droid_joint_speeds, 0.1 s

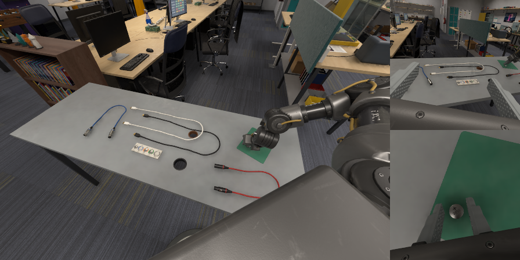R joints 84 70 -123 124 -49 -52 -15, 416 -480 29, 44 -27 -86, -53 -85 0, 36. L joints 4 62 27 94 -68 43 -139, 480 459 321, 52 -85 -7, -85 -51 -13, 110. Torso joints 812. Base. Head -24 49. Camera 121 -32 645, 60 -27 -75, -41 -91 0

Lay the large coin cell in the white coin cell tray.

[-0.08, -0.01, -0.01, -0.05, 0.14, -0.03, -0.10, 0.67, -0.01, 0.00, 0.02, 0.01, 0.00, 0.00, 0.01, 0.00, 0.000, 0.000, 0.000, 0.00, 0.00, 0.00]
